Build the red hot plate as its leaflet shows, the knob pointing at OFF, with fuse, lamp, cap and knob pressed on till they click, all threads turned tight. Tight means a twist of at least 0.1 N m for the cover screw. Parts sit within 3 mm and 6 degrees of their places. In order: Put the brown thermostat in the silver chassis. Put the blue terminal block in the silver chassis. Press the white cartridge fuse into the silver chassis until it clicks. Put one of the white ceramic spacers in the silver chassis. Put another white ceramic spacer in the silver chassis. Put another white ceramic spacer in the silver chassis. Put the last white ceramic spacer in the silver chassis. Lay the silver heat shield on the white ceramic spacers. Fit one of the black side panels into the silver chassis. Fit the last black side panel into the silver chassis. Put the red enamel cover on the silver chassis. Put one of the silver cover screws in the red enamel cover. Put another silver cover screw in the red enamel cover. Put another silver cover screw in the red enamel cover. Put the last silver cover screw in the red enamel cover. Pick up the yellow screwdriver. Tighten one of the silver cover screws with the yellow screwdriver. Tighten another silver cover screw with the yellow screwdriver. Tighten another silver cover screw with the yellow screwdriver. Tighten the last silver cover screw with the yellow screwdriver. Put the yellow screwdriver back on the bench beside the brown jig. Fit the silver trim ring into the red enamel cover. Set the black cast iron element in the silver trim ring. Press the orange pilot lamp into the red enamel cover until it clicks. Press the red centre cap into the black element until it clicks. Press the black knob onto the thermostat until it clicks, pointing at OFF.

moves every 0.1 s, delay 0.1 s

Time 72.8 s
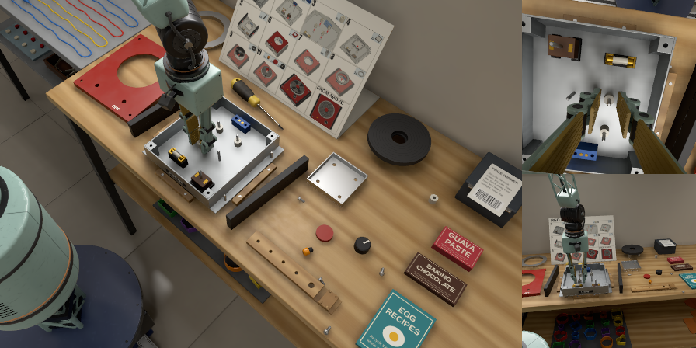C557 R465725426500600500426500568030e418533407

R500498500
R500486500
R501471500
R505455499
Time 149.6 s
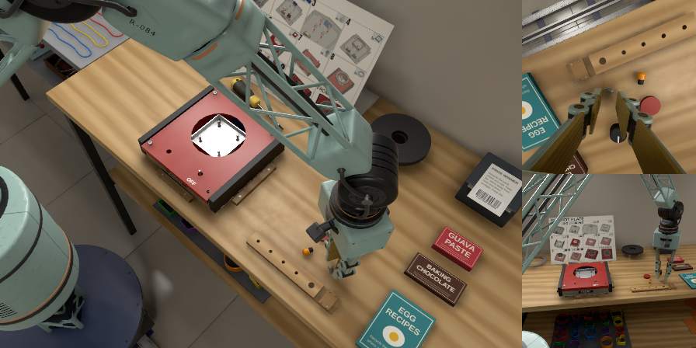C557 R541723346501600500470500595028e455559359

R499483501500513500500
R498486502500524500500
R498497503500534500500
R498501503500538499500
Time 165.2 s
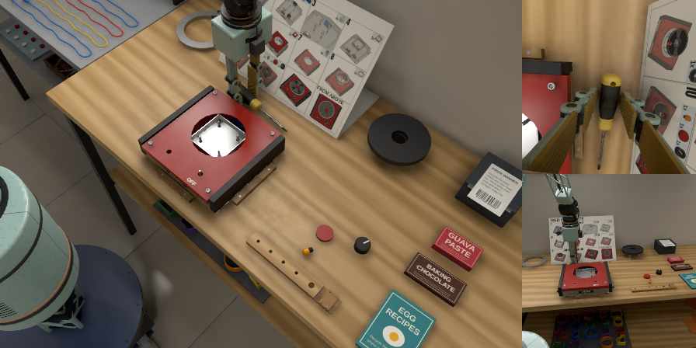C557 R492727467500600500574500568043e430549430

R500500500
hold
hold
hold
R500500500500499500477
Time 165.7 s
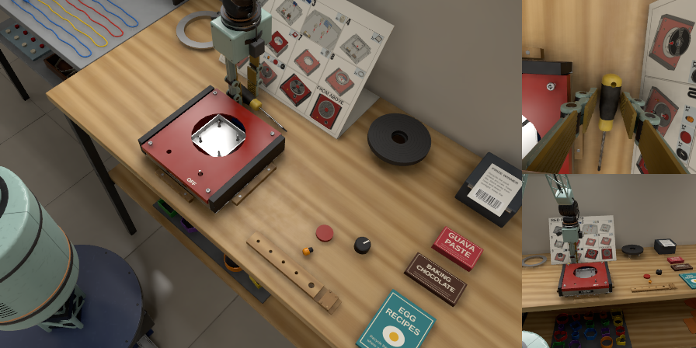C557 R492728467501600500574500568043e431549430

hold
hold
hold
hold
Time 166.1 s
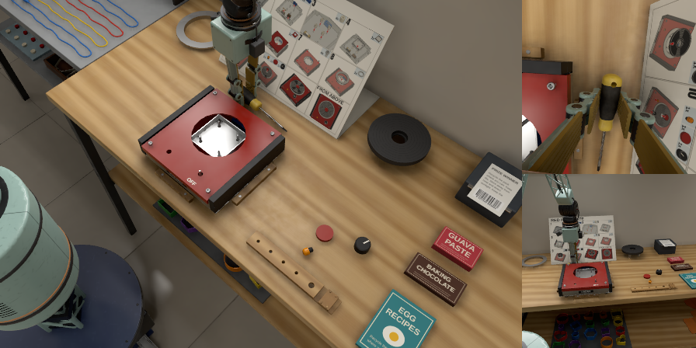C557 R492728467501600500573500568032e431549430

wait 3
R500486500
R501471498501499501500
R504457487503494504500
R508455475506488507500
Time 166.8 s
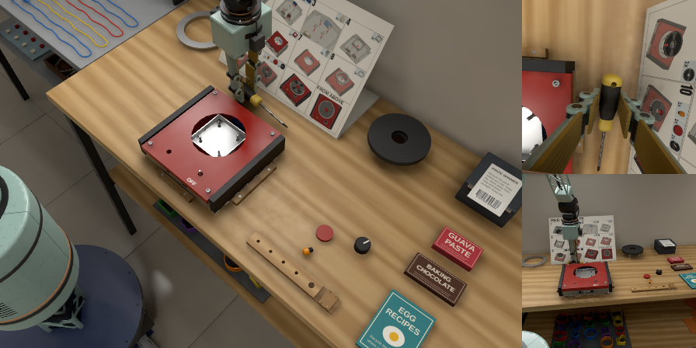C557 R492724467501600500573499568032e427546428

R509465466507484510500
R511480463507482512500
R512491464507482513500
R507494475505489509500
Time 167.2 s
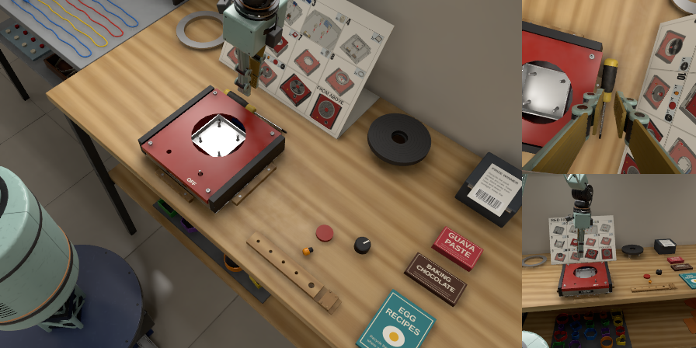C557 R495707456491599508559499581020e427540413

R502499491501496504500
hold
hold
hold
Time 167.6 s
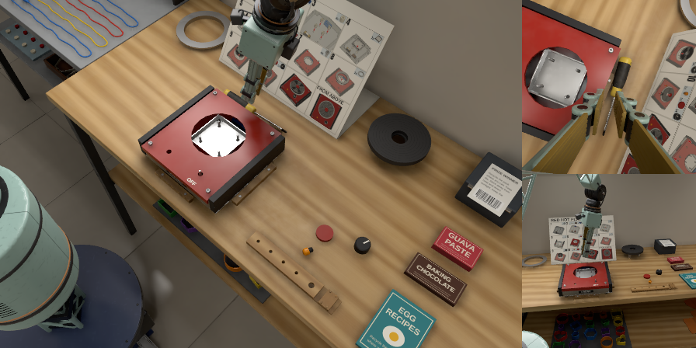C557 R497705448480597512547499588020e432543409

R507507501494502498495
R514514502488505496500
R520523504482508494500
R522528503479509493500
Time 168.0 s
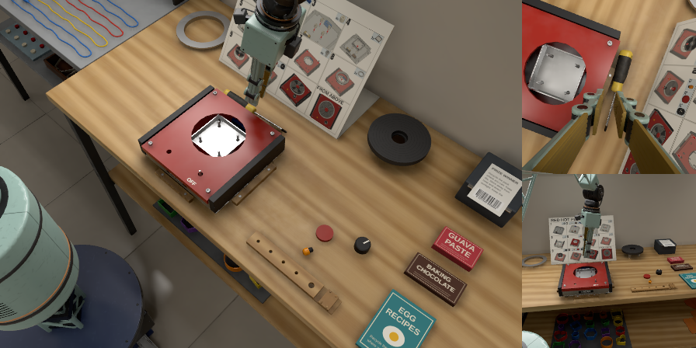C557 R500708448482598504550505586017e434545413

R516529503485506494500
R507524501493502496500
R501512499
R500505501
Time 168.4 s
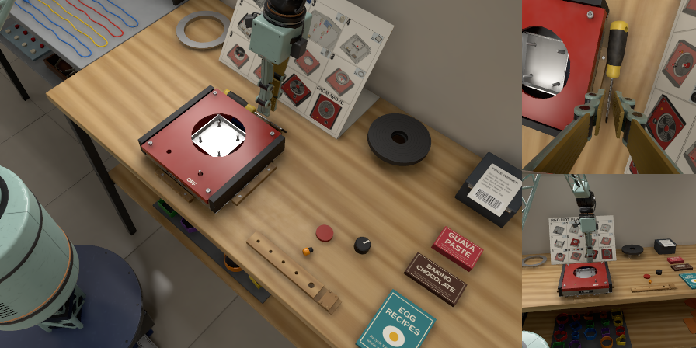C557 R507719448487598485558520579015e441554424

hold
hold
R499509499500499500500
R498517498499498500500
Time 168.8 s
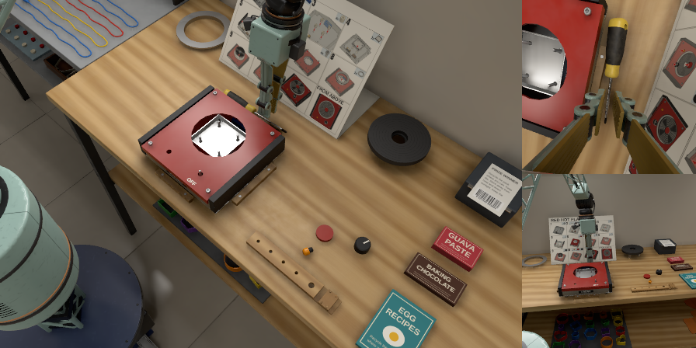C557 R507720449489598485558519579015e441554425

R499518498
R499511499
R499506499
hold
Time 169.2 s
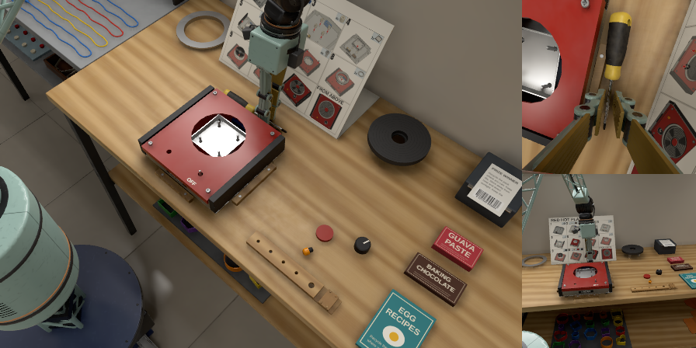C557 R506726448489598484557520580015e443557426

hold
hold
R500500500501500500484
hold
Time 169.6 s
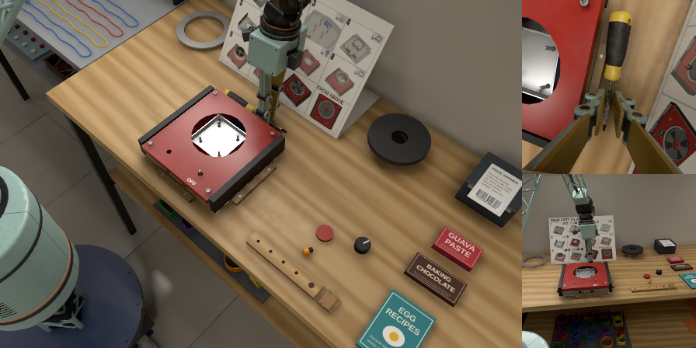C557 R506727448489598484557520580015e443557426

R500500500500500500500
R500500500
hold
hold
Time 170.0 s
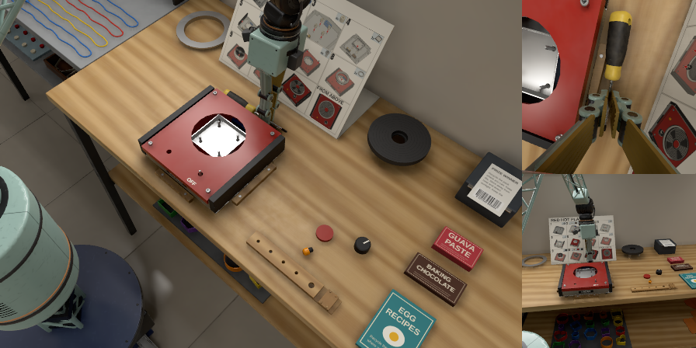C557 R506727448489598484557519580005e443557426

hold
hold
R500498506500504500500
R501496511500509500500
R501497512500514500500
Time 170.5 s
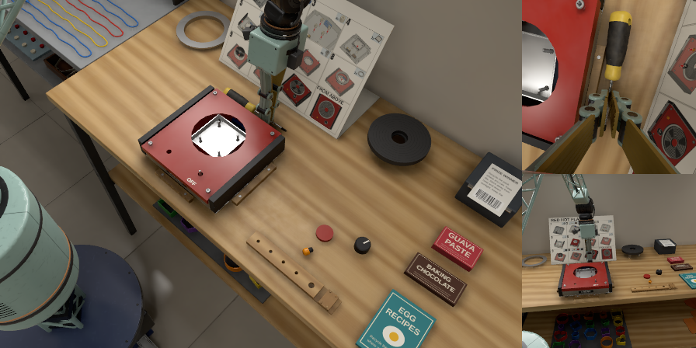C557 R506727449488598485561519577004e443557426

R501499510500516500500
R500502507501512500500
R500503504501507500500
hold
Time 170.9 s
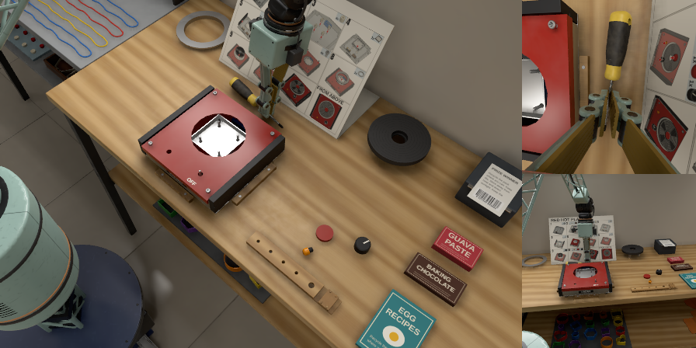C557 R506727453486598487574519564004e444559428

R501500500501501500500
R500500500500501500500
R500500501
R500500501
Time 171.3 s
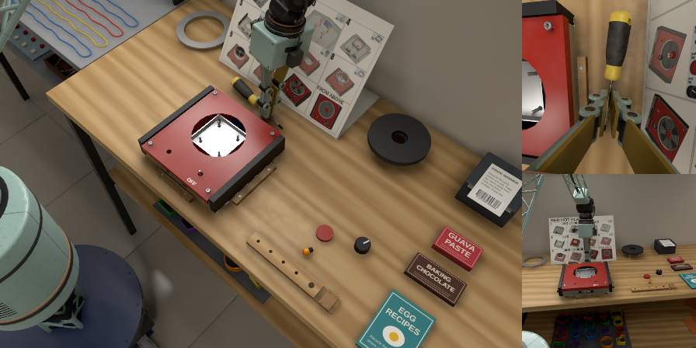C557 R506727453486598488576519562004e445559428

hold
hold
R500500500500500500538
hold
hold
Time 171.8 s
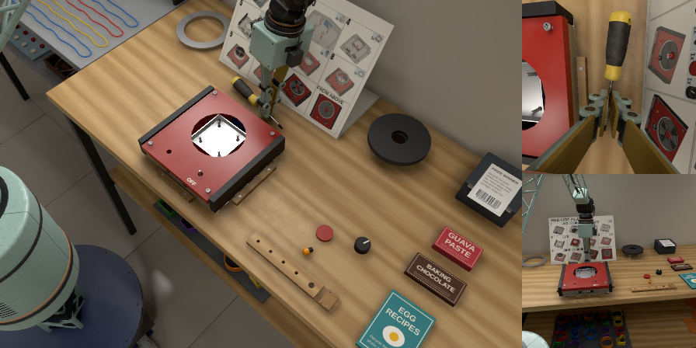C557 R506727454485598487576519562004e445559428

hold
hold
hold
hold
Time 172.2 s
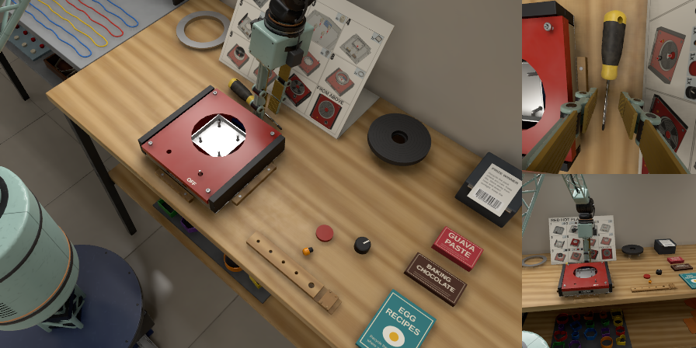C557 R506727454485598487576519562043e445559428

hold
R500496501
R500487504
R493481512502500497500
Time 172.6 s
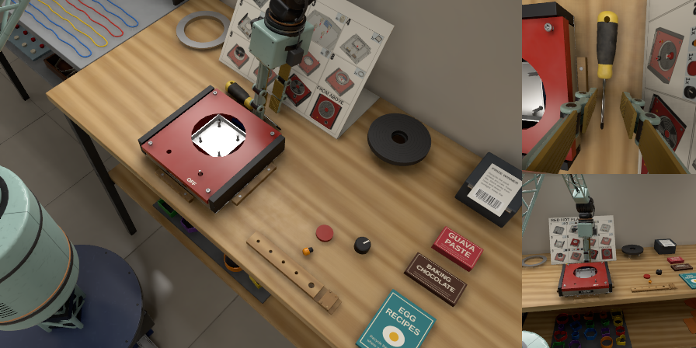C557 R506726454485598488576519562044e445559428

R480482522505500494500
R471487528506500493500
R470490530507500492500
R475493525506500494500
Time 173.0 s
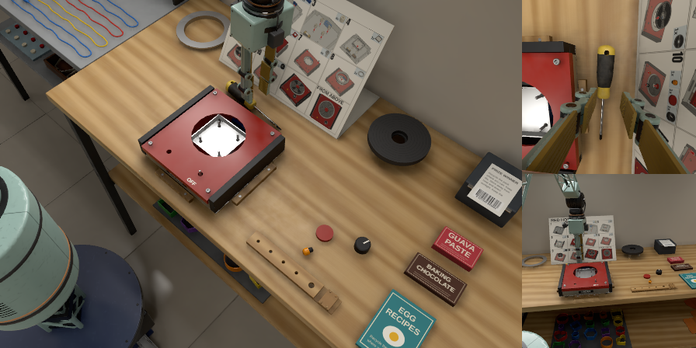C557 R498719464495600494577508563044e434550428

R481494517505500496500
R490498511
R496498504502500500500
hold
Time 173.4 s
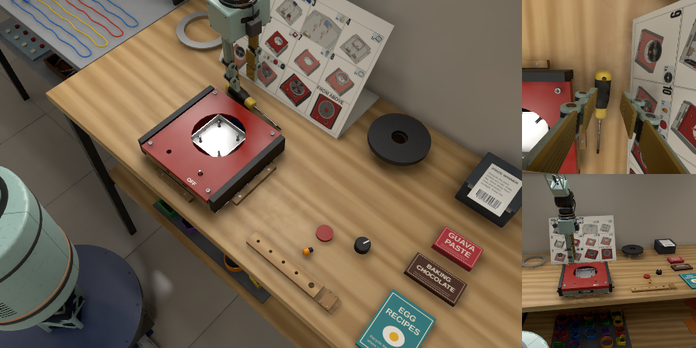C557 R491717471501600499577500564044e424544430

hold
hold
R495501495500497501495
R491501491500494501500
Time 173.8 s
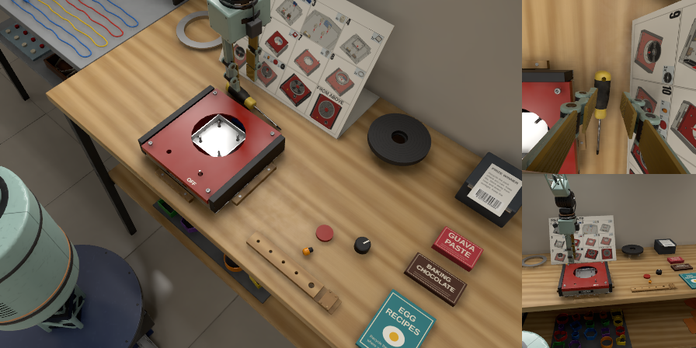C557 R491717471501600500577500564044e424544429

R493500493
hold
hold
hold
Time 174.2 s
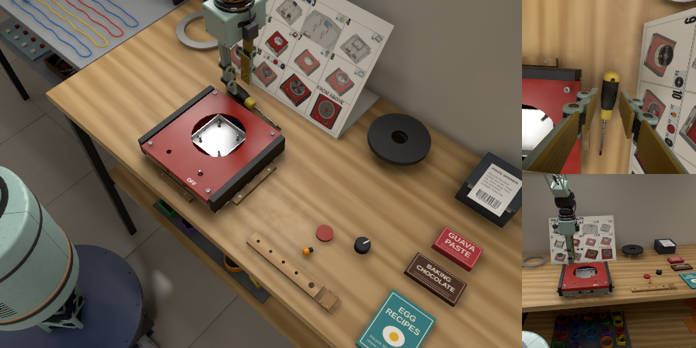C557 R488717468500600500574500568039e423543428

hold
hold
R500509500500499500500
R499517500
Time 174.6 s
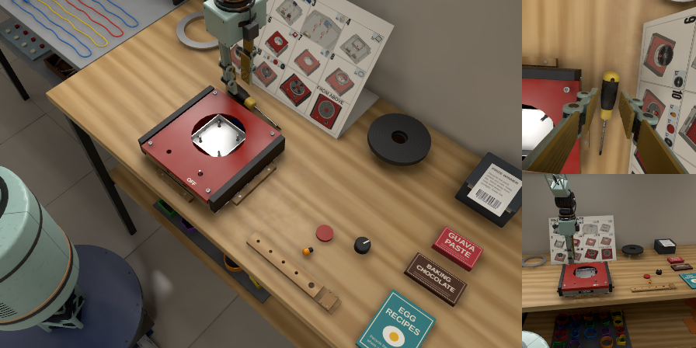C557 R488717468500600500574500568039e423543428

R500521500
R500518500
R500514500
R499510500
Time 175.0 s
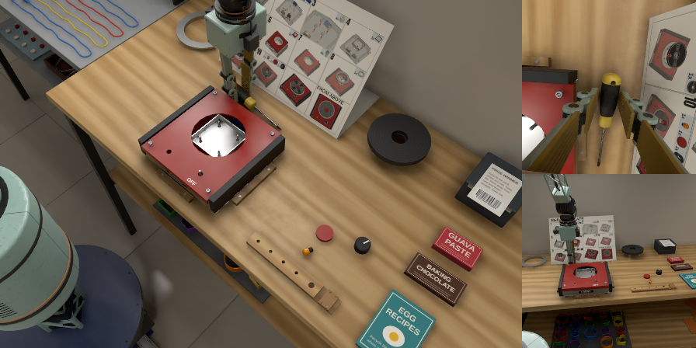C557 R488725468500600500573500568039e427547431

R500505500
hold
hold
R500500500500500500481
hold
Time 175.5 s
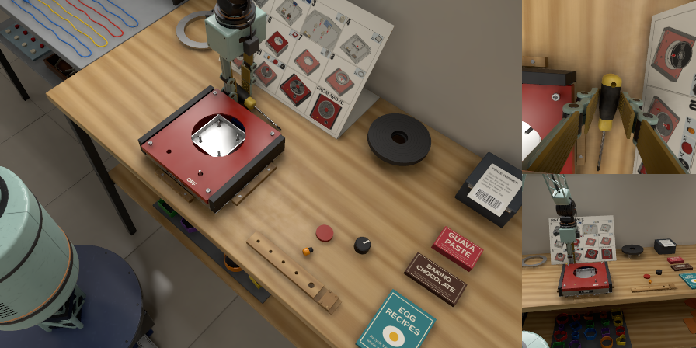C557 R488728468500600500573500568039e429548431

hold
hold
hold
hold
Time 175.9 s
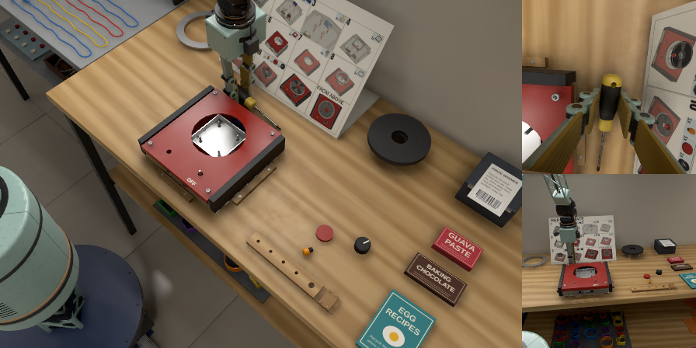C557 R488728468500600500573500568031e429548432

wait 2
R500487500
R500472500
R500455498500499500500
R502450495501497501500
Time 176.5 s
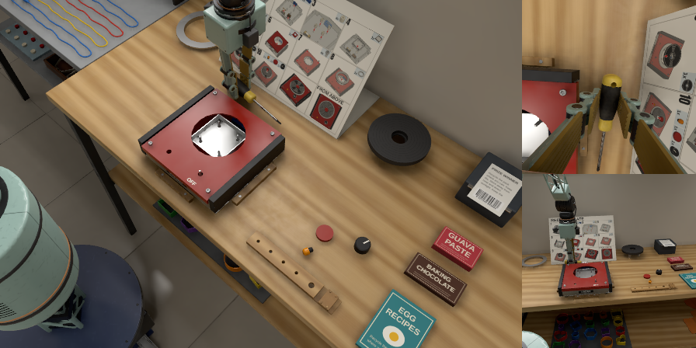C557 R488720468500600500573500568031e426545429

R505456483503492505500
R509470472506487509500
R512480465508484511500
R513486461508481513500
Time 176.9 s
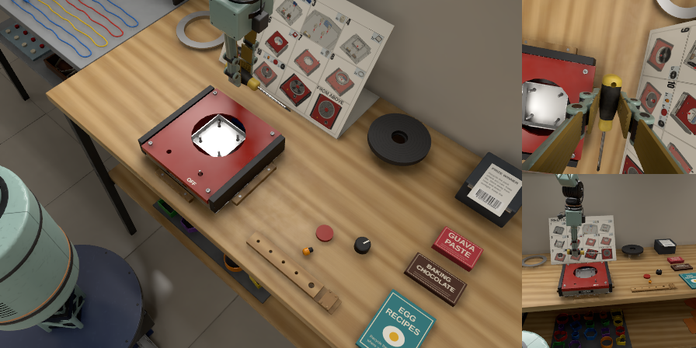C557 R491702460493600507562499578031e419537418

R514491457507479514500
R516494452505477516500
R518493445505473518500
R519493441503471520500
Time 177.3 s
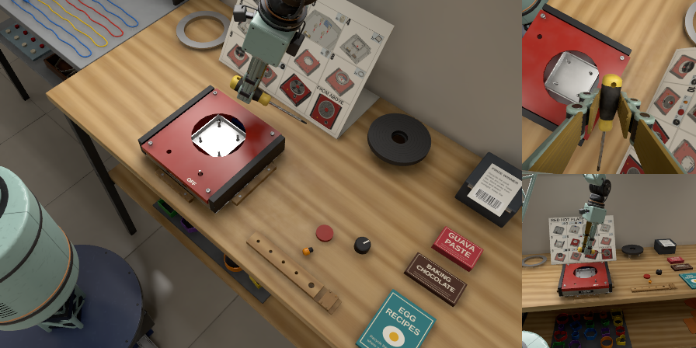C557 R497697440470595512533499594031e432542405

R519493439501470522500
R519493438498470523500
R519493438495470522500
R519493439493469522500
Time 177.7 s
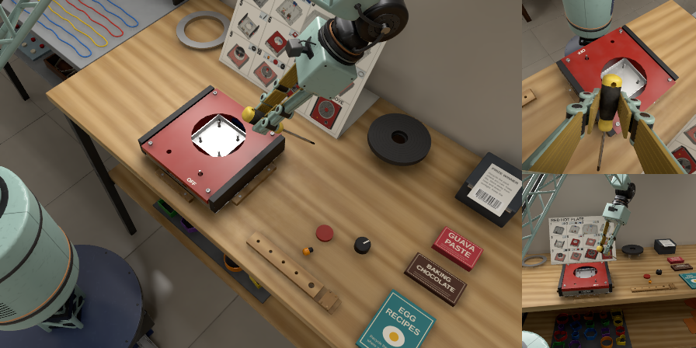C557 R504694417444583500496498600031e454558398

R519492439491468521500
R519492439488468520500
R519491439485468519500
R520491439483467518500
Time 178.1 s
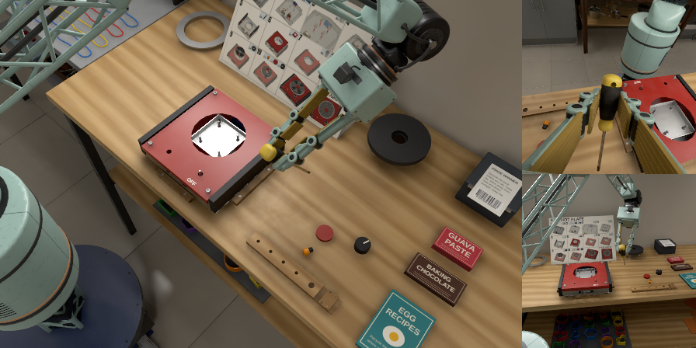C557 R512689387430560462450498587031e470577400

R521491439482467516500
R521491440481467514500
R522491441480466512500
R521492443480467510500
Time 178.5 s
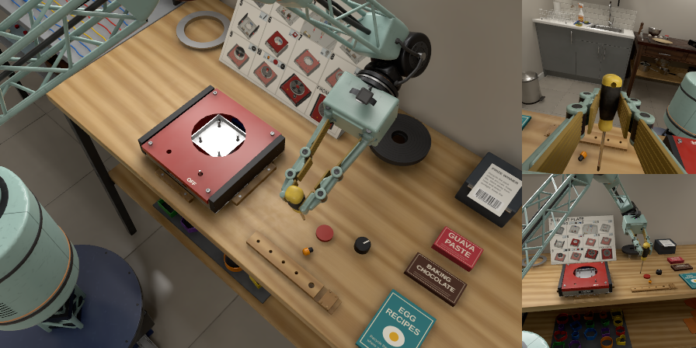C557 R521685360445531423419499558031e475587405

R519494447481469507500
R515502460487476504500
R509512480494486503500
R504515494
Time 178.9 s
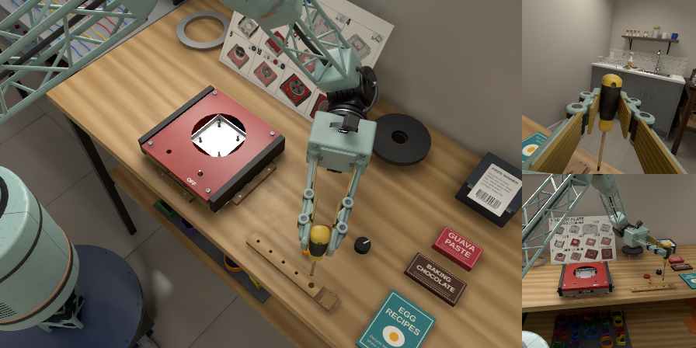C557 R528684340476506403403500524031e475587406

R501509500500499500500
R500502500
hold
hold
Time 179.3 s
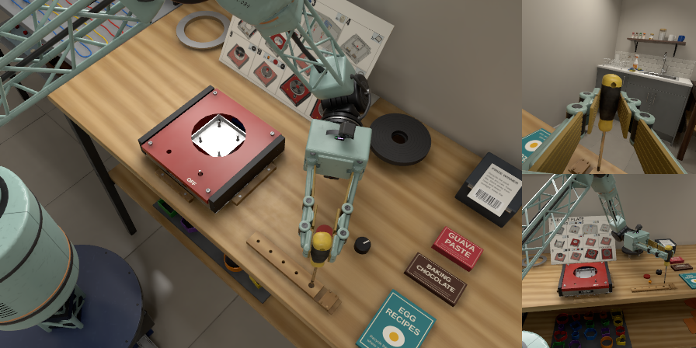C557 R528687339478506403402500522031e477589406

R500508500
R500515501
R500516501
R500512500
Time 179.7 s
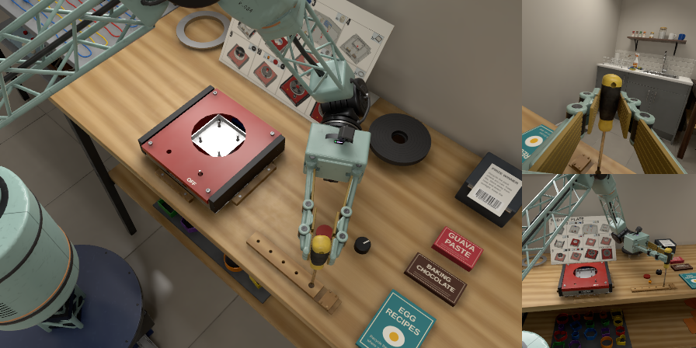C557 R528691339478505403402500522031e478591406

R500506499
R500502500
hold
hold
R500501500508499499500
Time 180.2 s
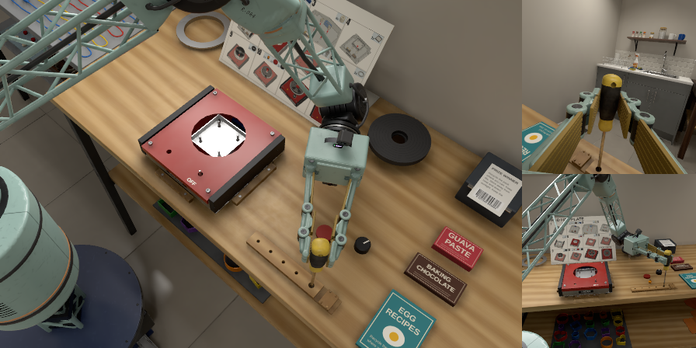C557 R528693339478505403402500522031e479593407

R500501501516499497500
R499500502520500496500
R501500502519501496500
R500500502518501497500
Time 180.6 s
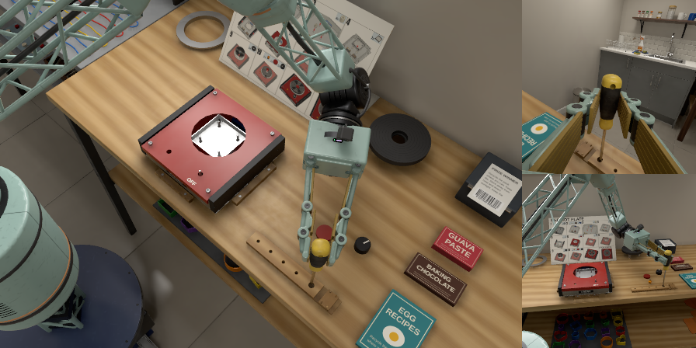C557 R528693339480523405402501521032e472582404

R500500502518500498500
R500500501518500497500
R500500501518500497500
R500501501518500497500
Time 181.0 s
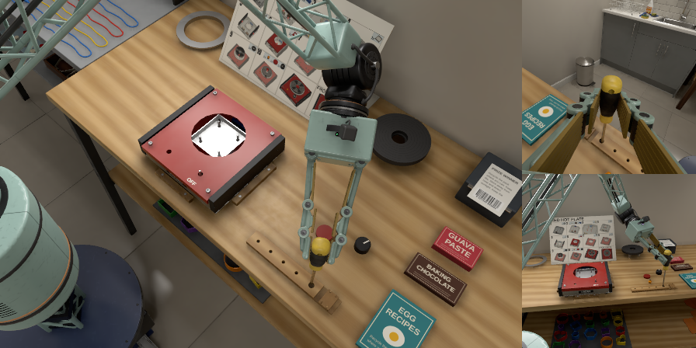C557 R528692340481549415402500522031e462567397

R500501501518500496500
R500501500518500496500
R500501500518500496500
R500501500518499496500
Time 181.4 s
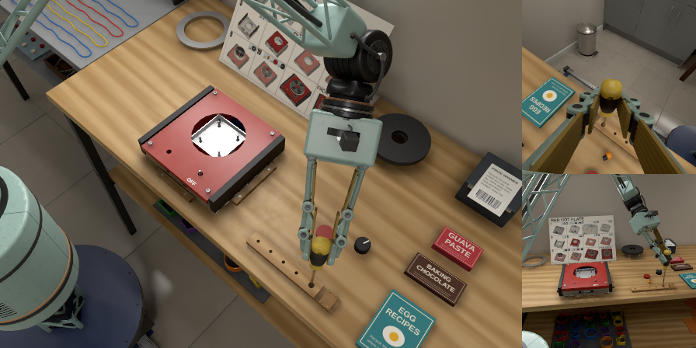C557 R528692340484571431402499522031e452555388

R500501499518500496500
R500501499518500496500
R500501499518500496500
R499501499518500495500
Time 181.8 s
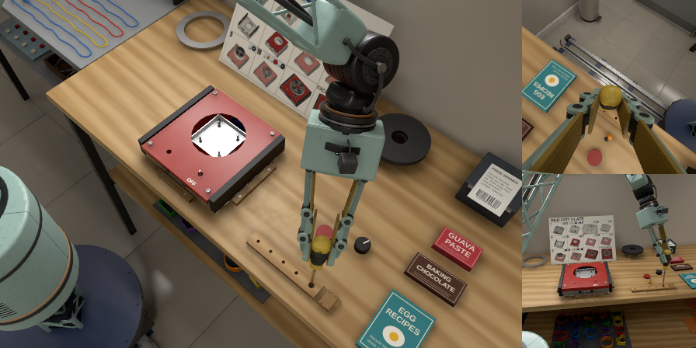C557 R528691339489587452402499522031e443547378

R499501499519500495500
R499501499519500496500
R500501499519500496500
R500501499520500496500
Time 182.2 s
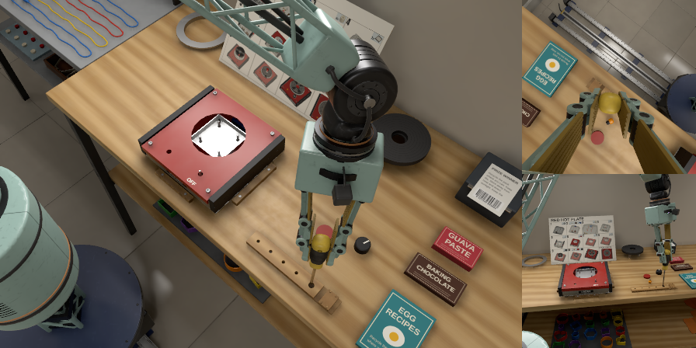C557 R528691339494597476402500522030e436542368

R500501498519500496500
R500501498513500497500
hold
hold
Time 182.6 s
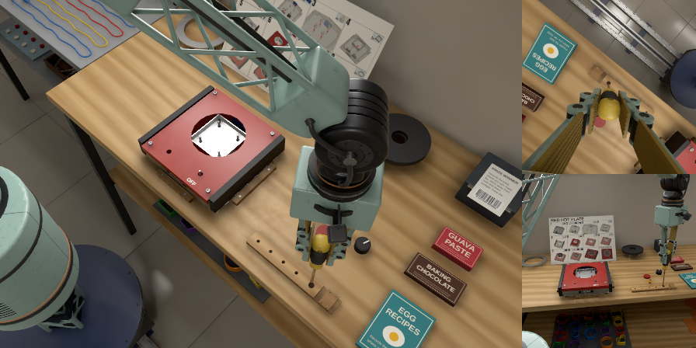C557 R528691338499600497402499521030e433540358

R500501501
hold
hold
R500489500
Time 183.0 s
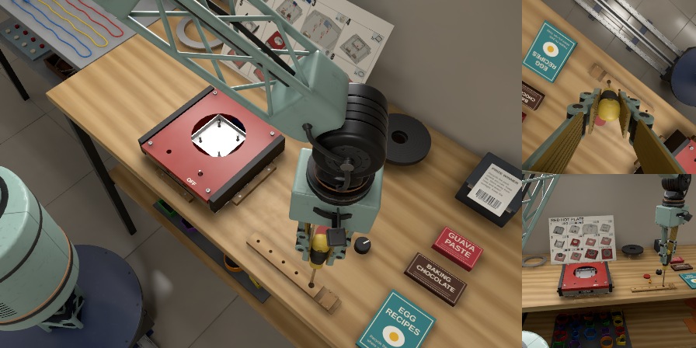C557 R528691338499600500402500521030e433540358

R498476502501498499500
R489464510500491499500
R477463519500482500500
R465472529500471501500
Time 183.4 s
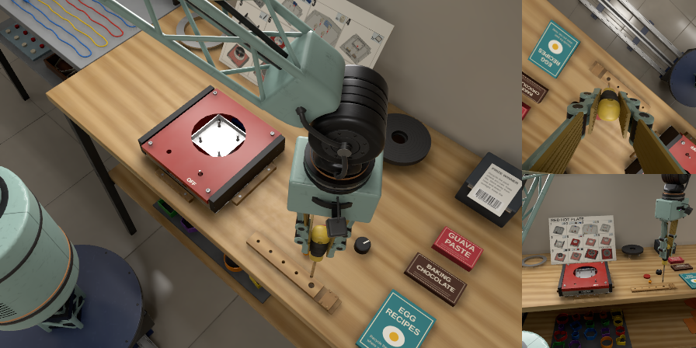C557 R526682340501600500401501515030e426536360

R457485535500464502500
R454493539500461502500
R452493539500460502500
R452493539501460502500
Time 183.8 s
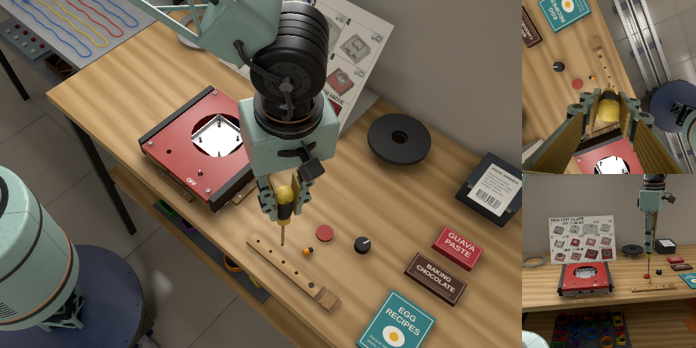C557 R509674355502600499406501465030e409526368

R452493539501460503500
R453494539501460503500
R453494539501461503500
R456497536501463503500
